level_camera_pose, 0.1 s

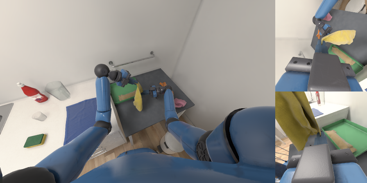R 39 649 489, -98 17 -4, -4 -1 100, 2. L -16 449 428, 75 62 24, -51 77 -39, 2. Base. Head -10 52. Camera 1611, 0 79 61, 100 0 0
R510662372402517496496499600002 L496612357575562524449577461002 B500500500 E500500

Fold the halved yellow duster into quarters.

R510662373402522496494495600003 L496613356573563527447577464005
